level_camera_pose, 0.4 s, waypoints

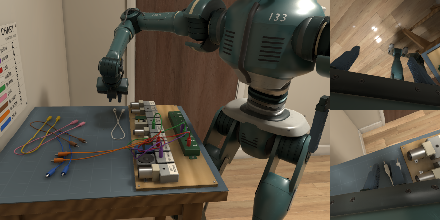R -179 384 1044, -4 77 64, 100 1 5, 26. L 309 217 373, 0 100 0, -72 0 69, 110. Base. Camera 444, 2 37 93, 100 -5 0
R455596511496577564600501505026 L577554343500600500428500569110 B500500500

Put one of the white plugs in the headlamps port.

R455599510490577563599500515022
